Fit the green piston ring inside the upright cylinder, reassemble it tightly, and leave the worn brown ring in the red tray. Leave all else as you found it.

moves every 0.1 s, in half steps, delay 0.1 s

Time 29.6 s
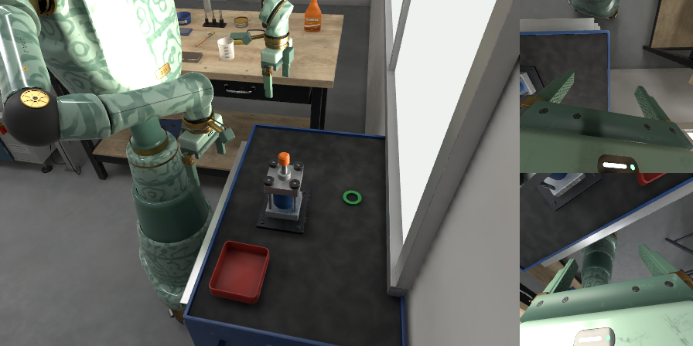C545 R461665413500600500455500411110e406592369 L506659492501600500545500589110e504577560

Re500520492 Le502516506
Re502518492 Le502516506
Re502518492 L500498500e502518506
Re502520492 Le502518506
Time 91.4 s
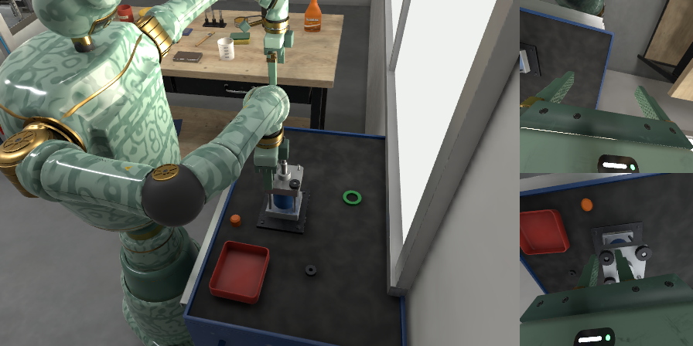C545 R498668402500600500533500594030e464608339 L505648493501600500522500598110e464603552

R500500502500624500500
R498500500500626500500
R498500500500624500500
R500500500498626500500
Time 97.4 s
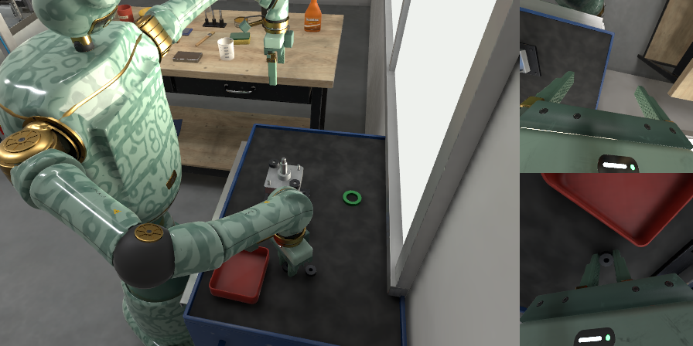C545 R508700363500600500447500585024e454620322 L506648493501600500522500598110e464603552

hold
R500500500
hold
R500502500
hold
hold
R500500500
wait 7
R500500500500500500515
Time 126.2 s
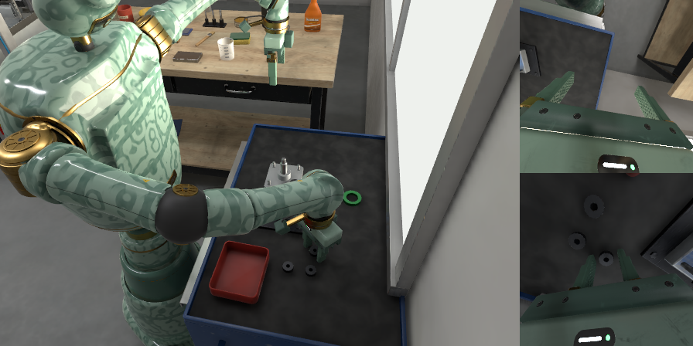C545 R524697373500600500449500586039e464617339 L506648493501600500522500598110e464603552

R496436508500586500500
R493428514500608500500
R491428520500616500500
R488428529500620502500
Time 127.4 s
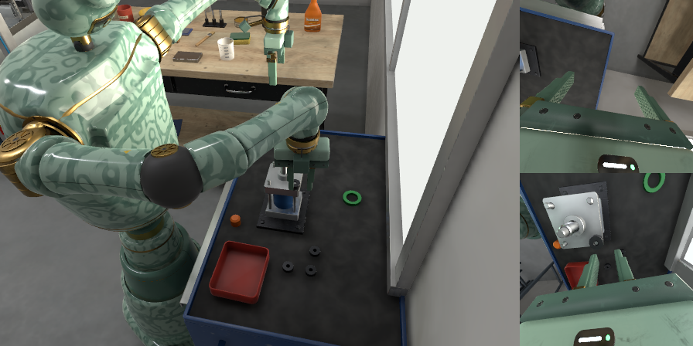C545 R515661395500600500596500473029e464600344 L505648493501600500522500598110e464602552

R489484527500552500500
R493492514502526500500
R498496504502510500500
hold
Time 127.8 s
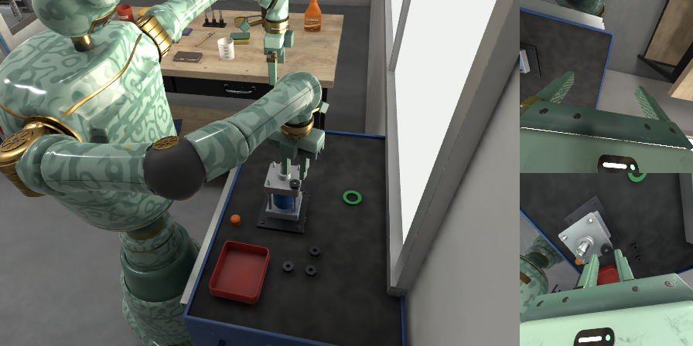C545 R513659399500600500587500450029e465599345 L505648493501600500522500598110e464603552

hold
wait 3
R500502500
hold
hold
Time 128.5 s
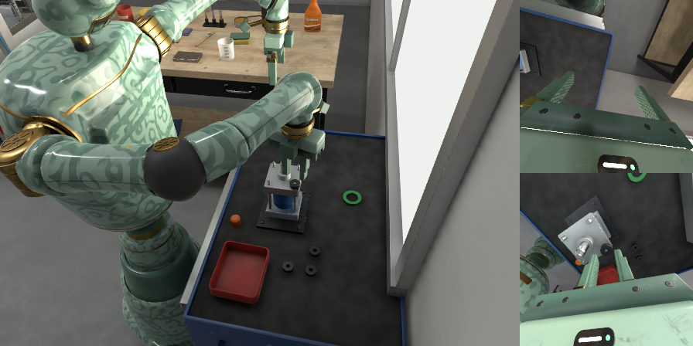C545 R513659399500600500587500450029e465600346 L505648493501600500522500598110e464603552

hold
R498508498
R498520498
R498534500
R498538500
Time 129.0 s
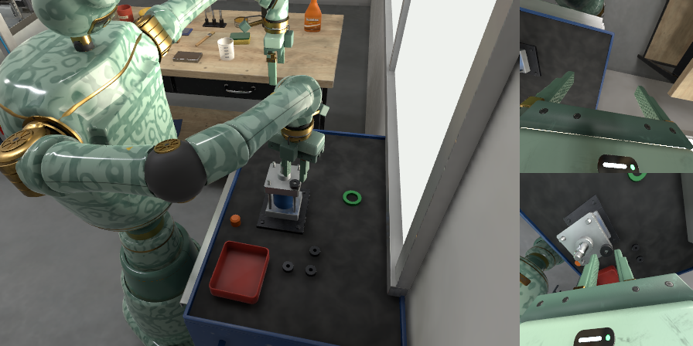C545 R513662399500600500587500450029e465602345 L505648493501600500522500598110e464603552

R498534500
R500522500
R498512500
hold
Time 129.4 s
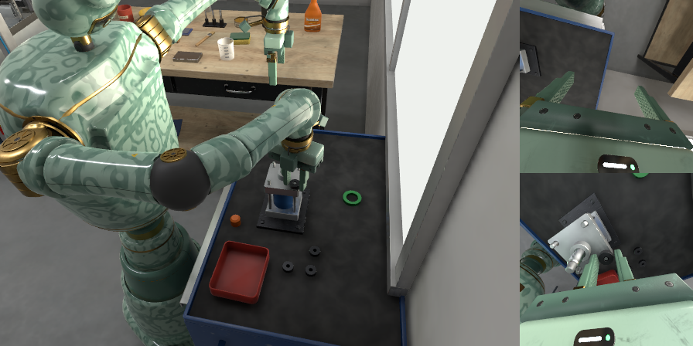C545 R513669399500600500587500450029e466605345 L505648493501600500522500598110e464603552

hold
hold
R500498500500500500485
hold
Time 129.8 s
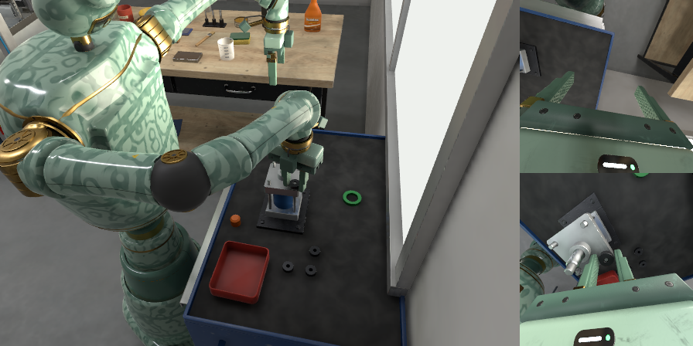C545 R513669399500600500587500450025e466605345 L505648493501600500522500598110e464603552

hold
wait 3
R500498500500484500500
R500498500500464500500
R500498500500428500500
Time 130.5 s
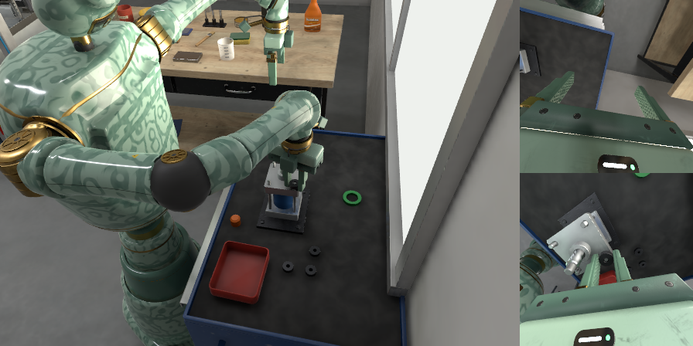C545 R513669399500600500590500457024e466605345 L505648493501600500522500598110e464603552

R500498500500396500500
R500498500500378500500
R500498500500376500500
R500498500500374500500
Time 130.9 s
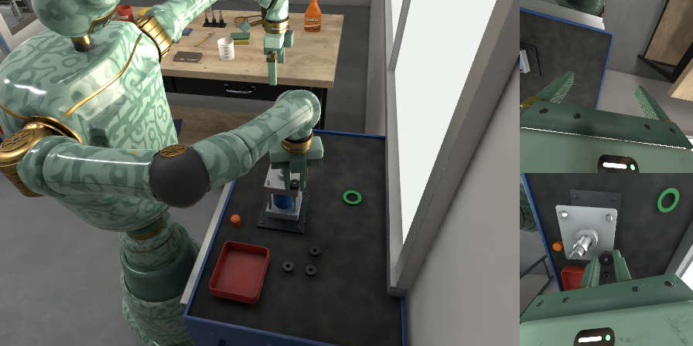C545 R513669399500600500596500529024e466602346 L505648493501600500522500598110e464603552

R500498500500376500500
R500498500500376500500
R500498500500376500500
R498498500502374500500
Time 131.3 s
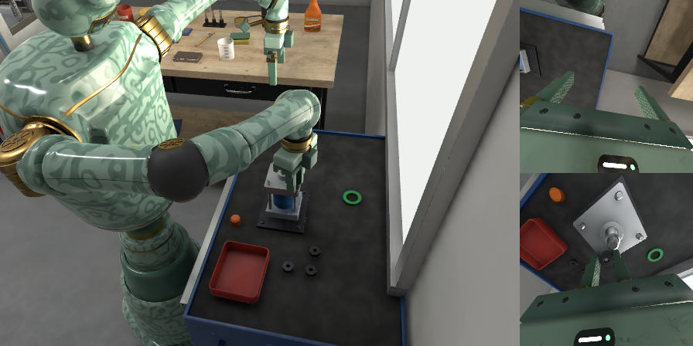C545 R513669399500600500537500593024e465600347 L505648493501600500522500598110e464603552

R498498500502374500500
R498498500500376500500
R500498500500376500500
R500498500500376500500
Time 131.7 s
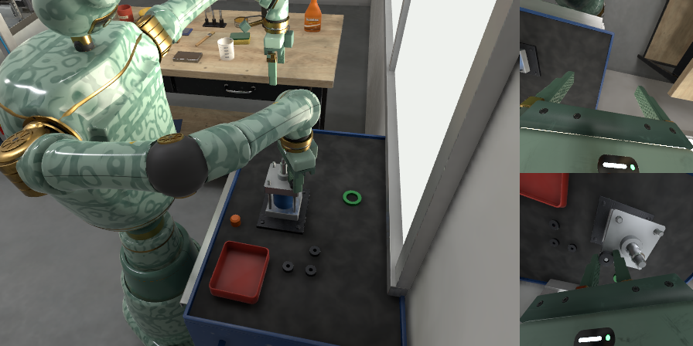C545 R513669399500600500450500587024e465599347 L506649493501600500522500598110e464603552

R500498500500374502500
R500498498500374502500
R500498498502376500500
R500498498502376500500
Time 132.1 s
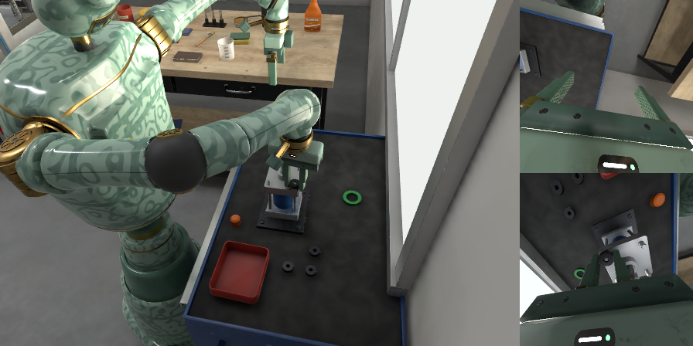C545 R513669399500600499401501515024e465597348 L505648493501600500522500598110e464603552

R500498498500374502500
R500496498500374500500
R500496498500376500500
R500496498500376500500
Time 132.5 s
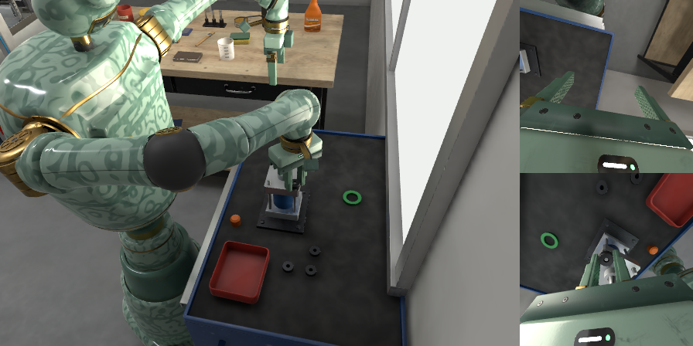C545 R513669399500600500427500432024e465596348 L505648493501600500522500598110e464603552

R500496498500384500500
R502496498500424500500
hold
R502496500500496500500
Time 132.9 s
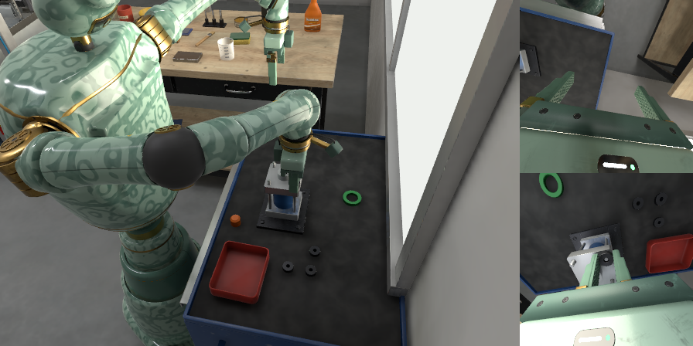C545 R513669399500600500485500401024e465596348 L505648493501600500522500598110e464603552

hold
R500500500500500500500
hold
hold
hold
R500500500500500500500
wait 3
R500500500500502500510
R500498500500516500506
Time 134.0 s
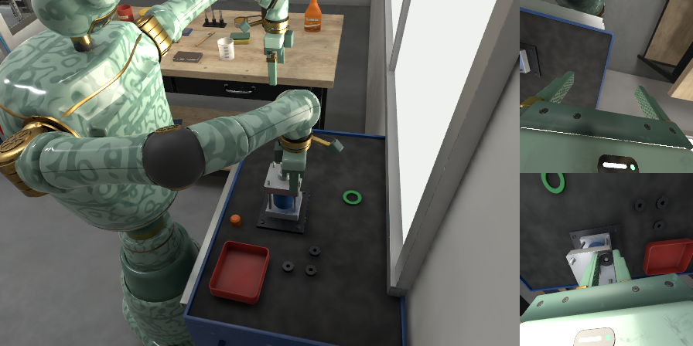C545 R513669399500600500486500401025e465596348 L505648493501600500522500598110e464603552

R500496500500538500500
R500496500500574500500
R500498498498604500500
R498500500498620500500
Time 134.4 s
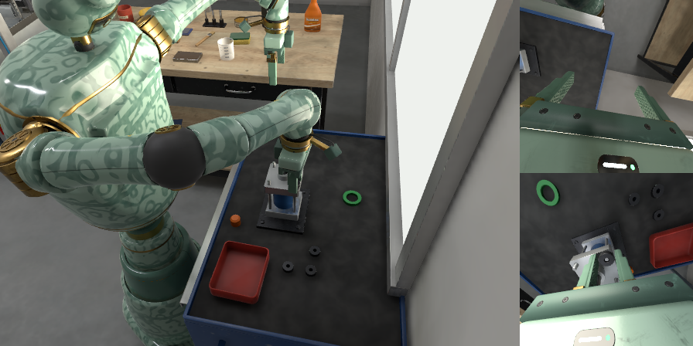C545 R514668399500600500450500413030e465596348 L505648493501600500522500598110e464603552

R498500500500624500500
R498500500500624500500
R500500500500626500500
R500500500500626498500
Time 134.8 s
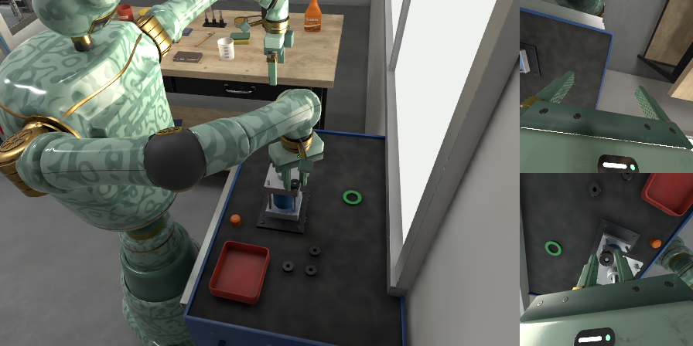C545 R513668399500600500401500484030e465597348 L505648493501600500522500598110e464603552

R498500500500626498500
R498498500500624500500
R498498500500624500500
R500500500498626500500
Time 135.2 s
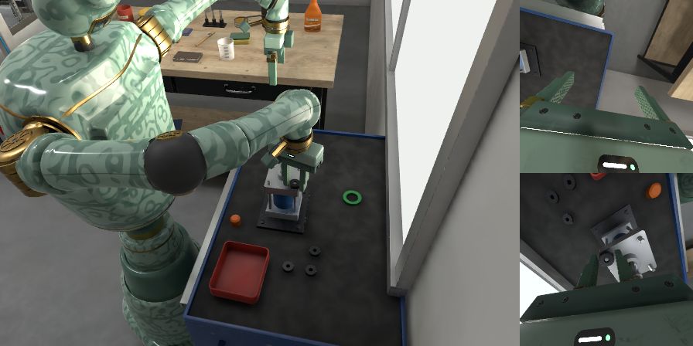C545 R513668399500600500426500568030e465598347 L505648493501600500522500598110e464603552

R500500500498624500500
R498500502500626500500
R498498500500626500500
R498500500500626500500
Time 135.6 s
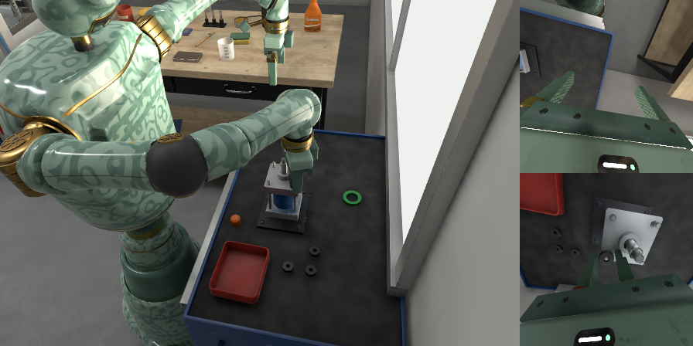C545 R513669399500600500507500600030e465600347 L505649493501600500522500598110e464603552

R498500500500626500500
R498500500500626500500
R500498500498624500500
R500500500498624500500
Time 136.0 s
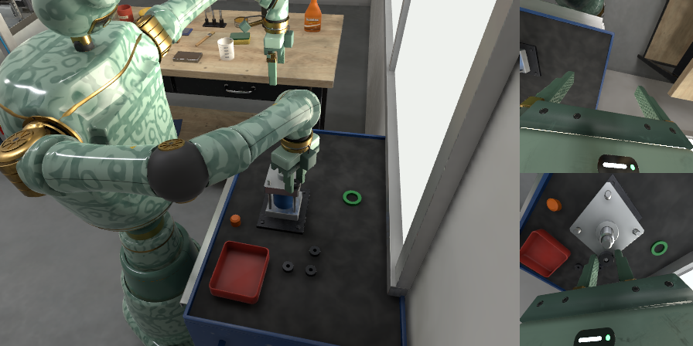C545 R513668399500600500583500556030e465602346 L505648493501600500522500598110e464603552

R500500500500624500500
R498500500500626500500
R498498498500614500484
R498498500500558500500
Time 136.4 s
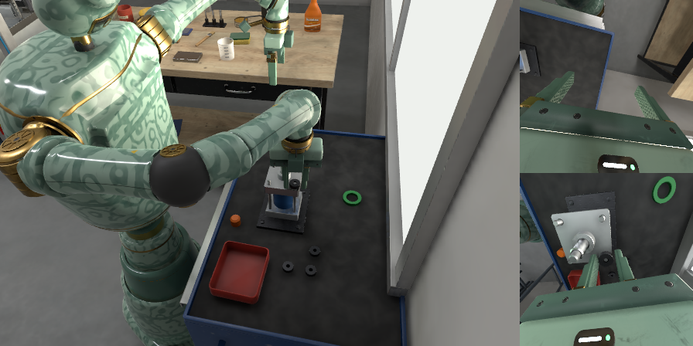C545 R513669399500600500596500471030e466604345 L505648493501600500522500598110e464603552

R500498500500494500500
R500498500500434500500
R500498500500396500500
R500498500500378500500
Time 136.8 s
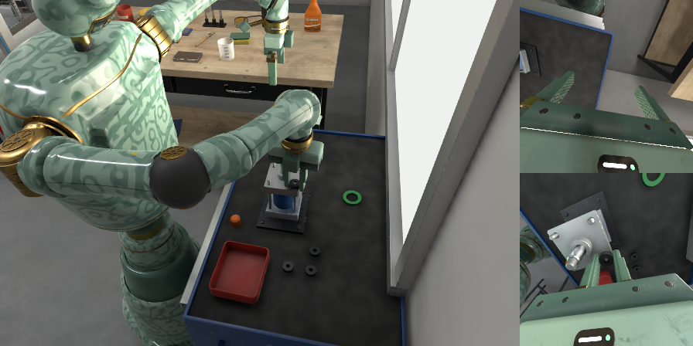C545 R513669399500600500599500484024e466603346 L505648493501600500522500598110e464603552

R500498500500374500500
R500498500500376500500
R500498500500374500500
R500498500502374500500
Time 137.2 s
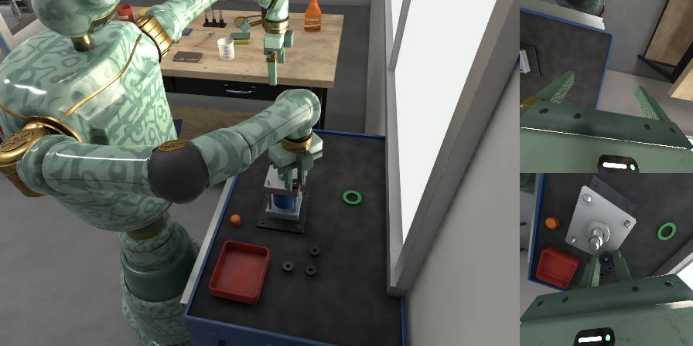C545 R513669399500600500574500567024e465601347 L505648493501600500522500598110e464603552

R500498500502374500500
R500498500500376500500
R500498500500376500500
R500498500502376500500
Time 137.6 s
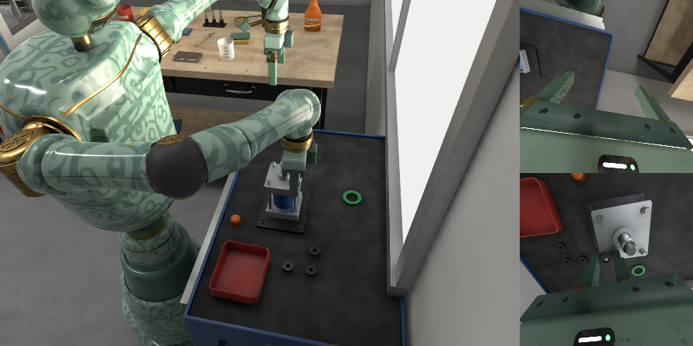C545 R513668399500600500493500600024e465599347 L505648493501600500522500598110e464603552

R500498500502374500500
R500498500502376500500
R500498500502374500500
R500498500502374500500
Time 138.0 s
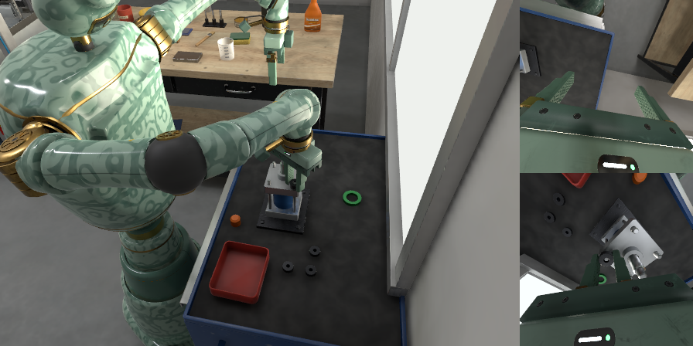C545 R513668399500600500418501557024e465598348 L505648493501600500522500598110e464603552

R498498500502376502500
R498498500500376502500
R498498500500374502500
R498498500500374502500
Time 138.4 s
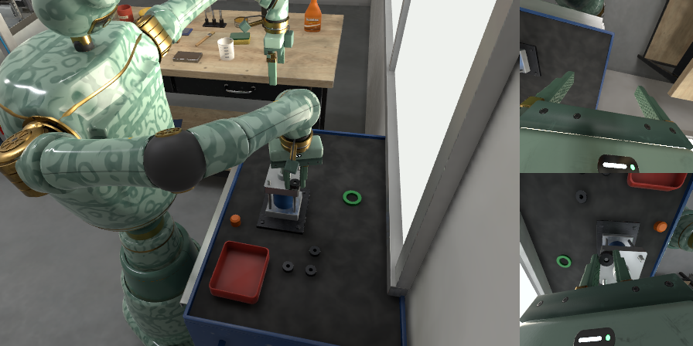C545 R513668399501600500404501471024e465597348 L506648493501600500522500598110e464603552

R498498500500374502500
R498498500500374502500
R498500500500384502500
R498500500500424500500
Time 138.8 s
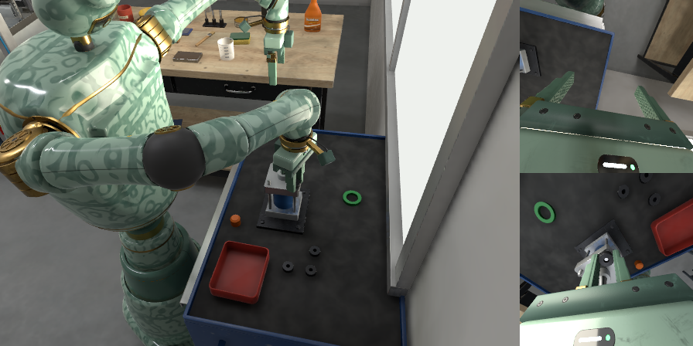C545 R513668399500600500463500407024e465596348 L506648493501600500522500598110e464603552

R498500500500470500500
hold
hold
R498500500500516500510
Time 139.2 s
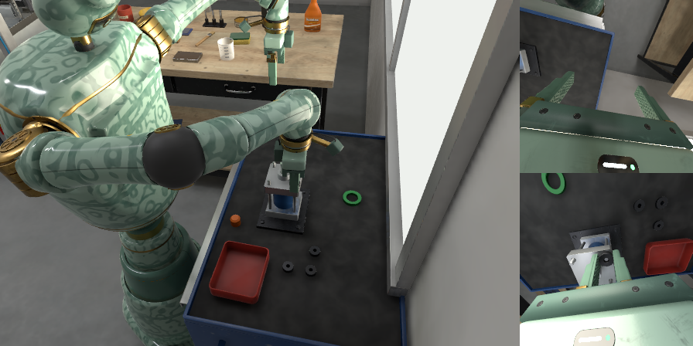C545 R513668399500600500485500401024e465596348 L506649493501600500522500598110e464603552

R498500500500538500506
R500498500500572500500
R500498498500604500500
R500498500500622500500
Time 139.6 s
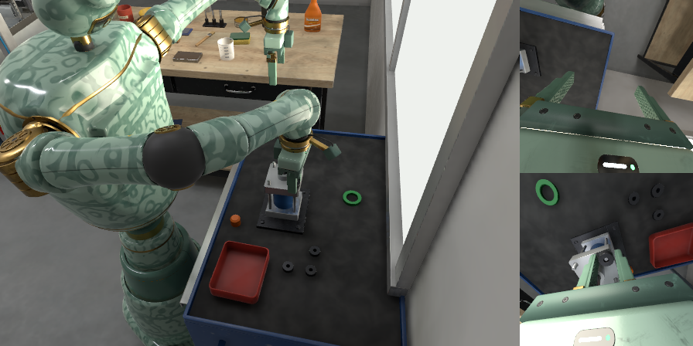C545 R513668399500600500451500413030e465596348 L505648493501600500522500598110e464603552

R498500500500626500500
R498500500500626500500
R500500500500624500500
R500498500498626500500
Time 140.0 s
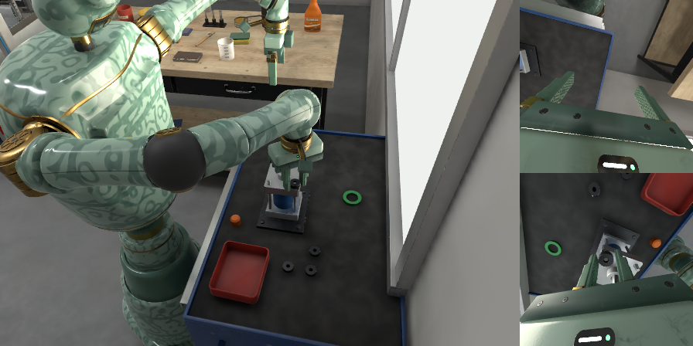C545 R513668399500600500401500485030e465597348 L505648493501600500522500598110e464603552

R500500500498624500500
R498500500500624500500
R498500500500624500500
R498498500500626500500
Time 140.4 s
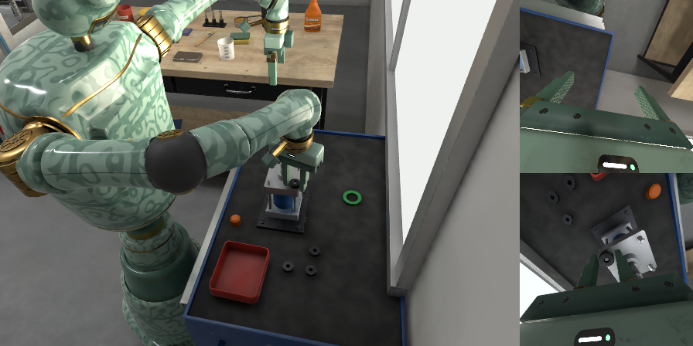C545 R513668399500600500427500568030e465598347 L505649493501600500522500598110e464603552

R500498500498624498500
R500500500498626500500
R498500500500626500500
R498500500500624500500
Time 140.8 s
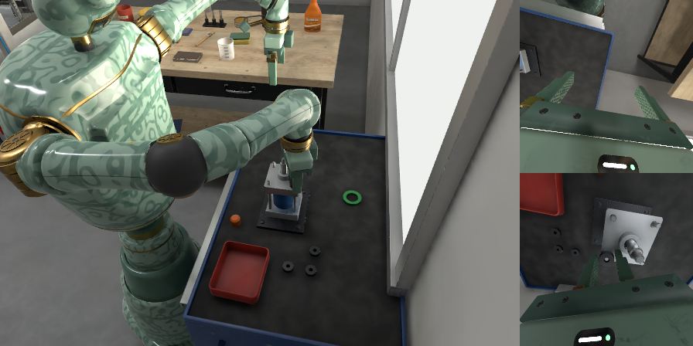C545 R513668399500600500508500600030e465600347 L505648493501600500522500598110e464603552

R498500500500624500500
R500498500498626500500
R500498500498626500500
R500500500500626500500
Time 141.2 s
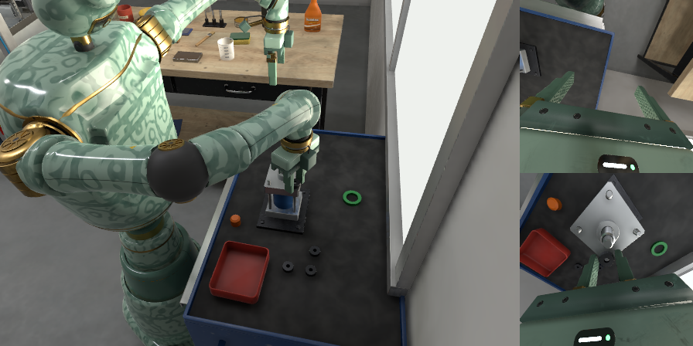C545 R513668399500600500583500556030e466601346 L505648493501600500522500598110e464603552

R498500500500626500500
R498500500500624500500
R500500500498614500484
R498500500500560500500
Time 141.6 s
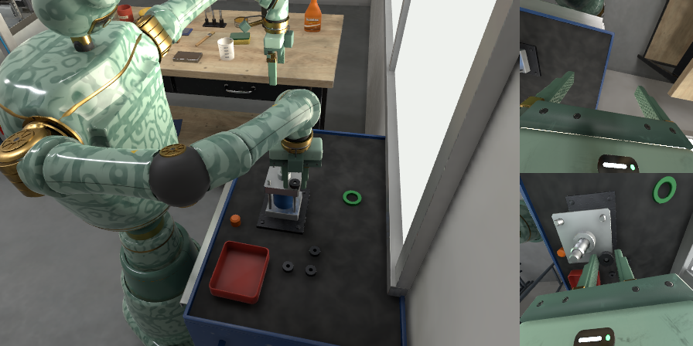C545 R513669399500600500596500471030e466604346 L505648493501600500522500598110e464603552

R498498500500494500500
R500498500500434500500
R500498500500396500500
R500498500500378500500
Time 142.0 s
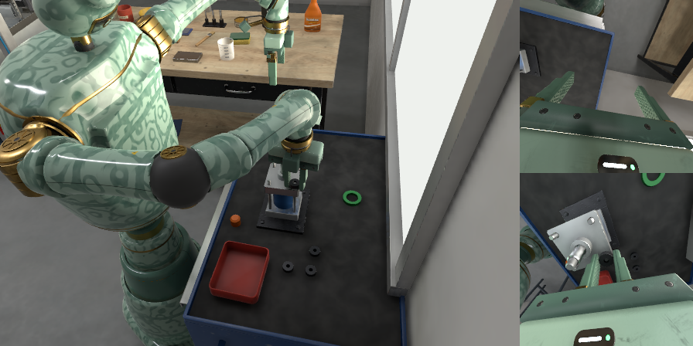C545 R513669399500600500599500485025e466603346 L505648493501600500522500598110e464603552

R500498500500376500500
R500498500502374500500
R500498500502374500500
R500498500500376500500
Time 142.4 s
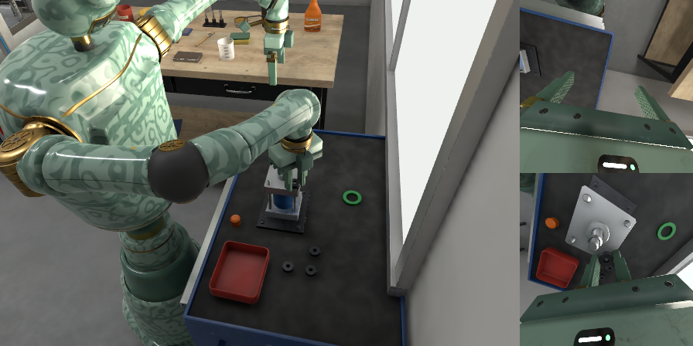C545 R513669399500600500574500568025e465601346 L505648493501600500522500598110e464603552

R500498500500374500500
R500498500500374500500
R500498500500374500500
R500498500502374500500
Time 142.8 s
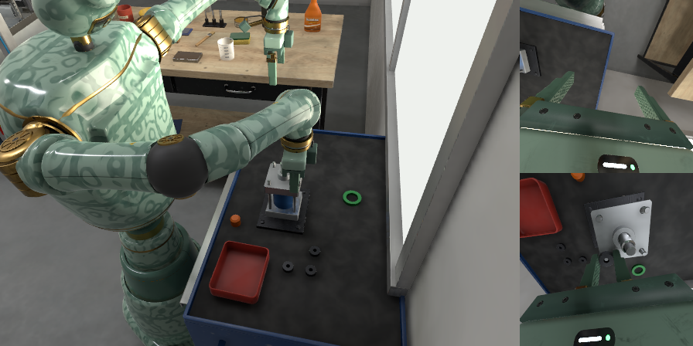C545 R513668399500600500493500600025e465599347 L505648493501600500522500598110e464603552

R500498500502376500500
R500498500502376500500
R500498500502376500500
R500498500502374500500
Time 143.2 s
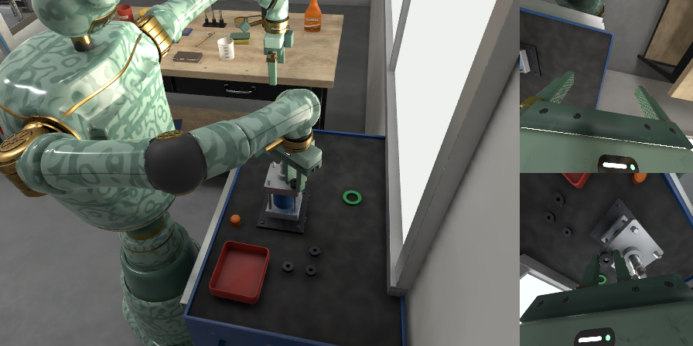C545 R513668399500600500418501557025e465598348 L505648493501600500522500598110e464603552

R500498500500374502500
R500496500500374502500
R500496500502376502500
R500496500502376502500
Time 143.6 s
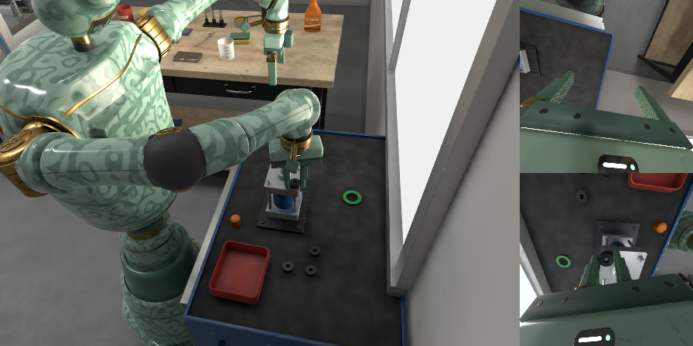C545 R513668399500600500405500470025e465597348 L505648493501600500522500598110e464603552

R500496500500376500500
R500496500500376500500
R500496500500382500500
R500496500500424500500
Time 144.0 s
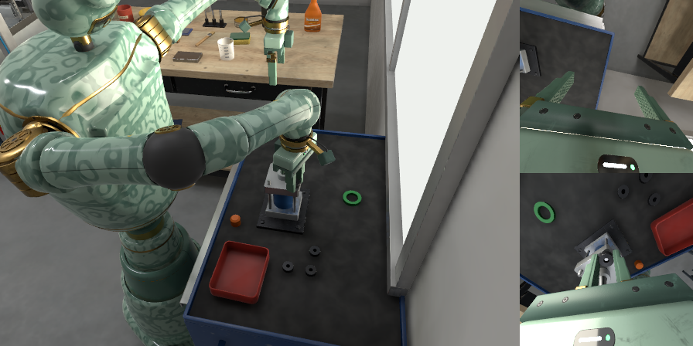C545 R513668399500600500463500407025e465596348 L505648493501600500522500598110e464603552

hold
R500496500500496500500
hold
R500500500
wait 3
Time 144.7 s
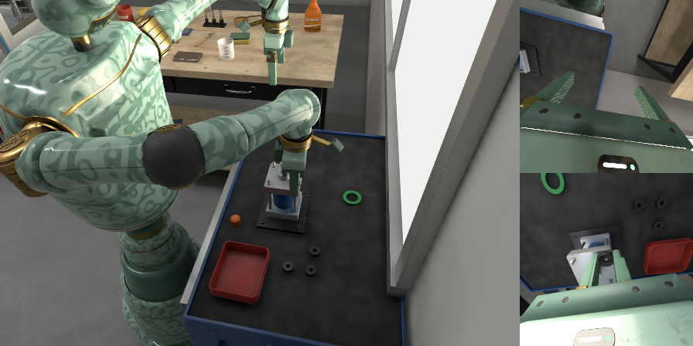C545 R513668399500600500485500401025e465596348 L505648493501600500522500598110e464602552

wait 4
R500500500500502500510
R500498500500516500505
R500498500500536500500
R500496500500572500500
R498498500500604500500
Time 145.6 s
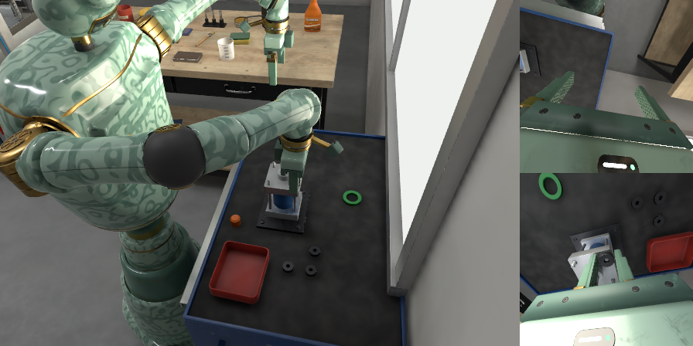C545 R514668399500600500467500405030e465596348 L506649493501600500522500598110e464603552

R498500500500620500500
R498500500500624500500
R500498500500624500500
R500498500500626500500
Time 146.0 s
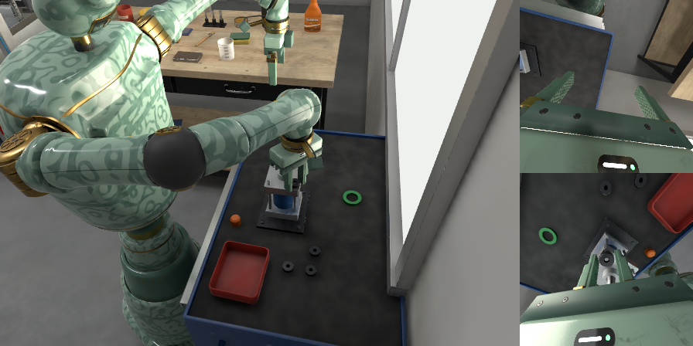C545 R514668399500600500407500463030e465597348 L505648493501600500522500598110e464603552

R498500500498626500500
R498500500498626500500
R498500500500624500500
R500500500500624498500
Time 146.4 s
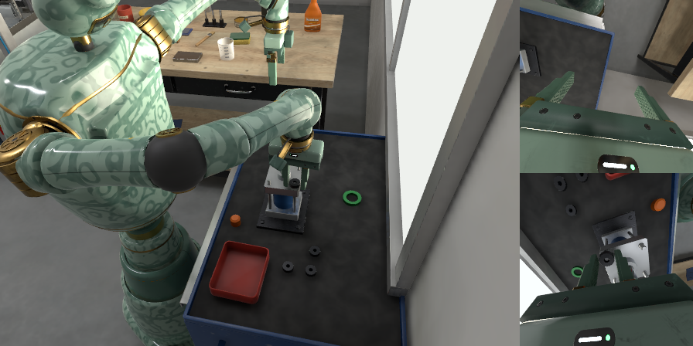C545 R513668399500600500413500550030e465598348 L505648493501600500522500598110e464603552

R498500500498626498500
R498498500498624500500
R498498500500626500500
R500500500500624500500
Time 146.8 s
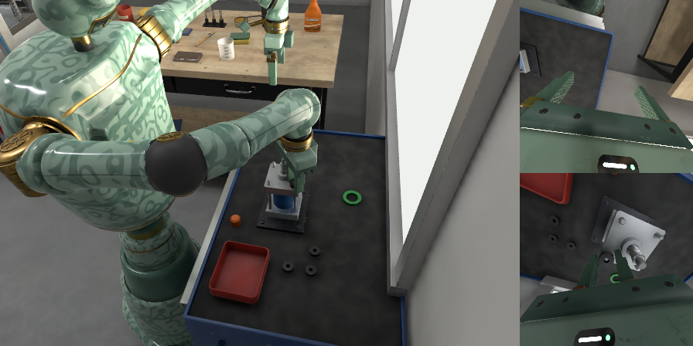C545 R513668399500600500485500599030e465599347 L505648493501600500522500598110e464603552

R500500500500624500500
R498500500500626500500
R498500500500624500500
R498498500498624500500
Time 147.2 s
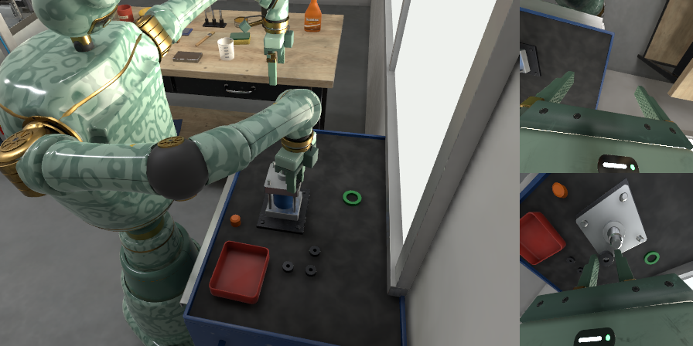C545 R513668399500600500568500573030e465601346 L505648493501600500522500598110e464603552

R500498500498624500500
R500500500500626500500
R498500500500626500500
R498500500500616500485
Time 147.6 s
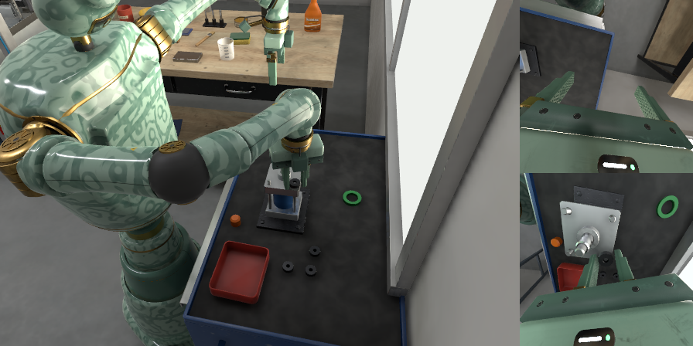C545 R513668399500600500600500492030e466603346 L505649493501600500522500598110e464603552

R498498500500558500500
R500500500500494500500
R500500500500434500500
R500500500500396500500
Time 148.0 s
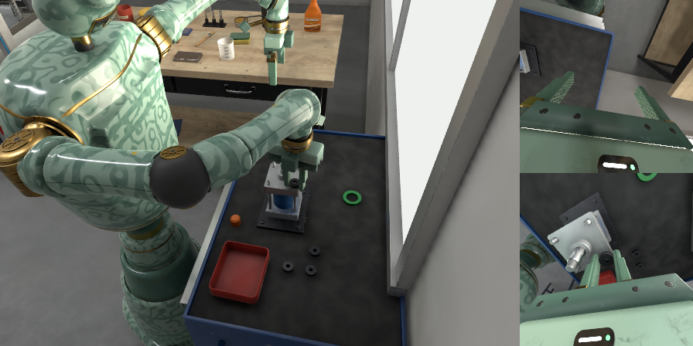C545 R513668399500600500594500466024e466603346 L505648493501600500522500598110e464602552

R500500500500378500500
R500500500500374500500
R500500500500374500500
R500500500500376500500
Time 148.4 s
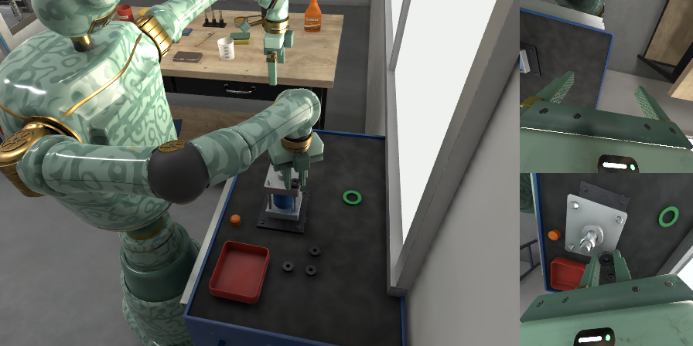C545 R513668399500600500587500549024e465601346 L505648493501600500522500598110e464603552

R500500500502374500500
R500500500502374500500
R500500500500376500500
R500500500500376500500
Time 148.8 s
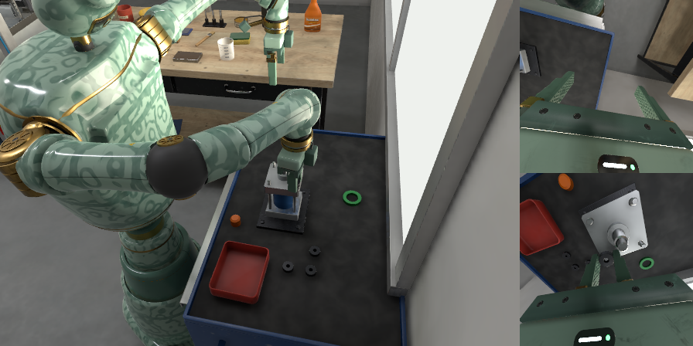C545 R513668399500600500515500599024e465599347 L505648493501600500522500598110e464603552

R500500500502376500500
R500500500502374500500
R500500500500374500500
R500500500500376500500
